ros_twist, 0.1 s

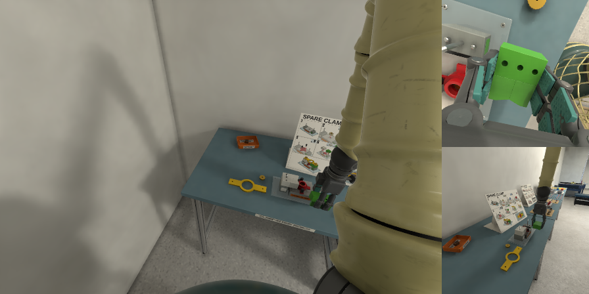R 358 -570 86, 1 0 -100, -75 66 -1, 53. Base. Camera 129 -34 698, 72 -30 -63, -39 -92 0

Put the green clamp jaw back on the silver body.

twist: {linear: {x: 0.135, y: -0.105, z: 0.151}, angular: {x: 0.00, y: 0.00, z: 0.00}}
gripper: {position: 0.044}
cmd_vel: {linear: {x: 0.000, y: 0.000}, angular: {z: 0.00}}
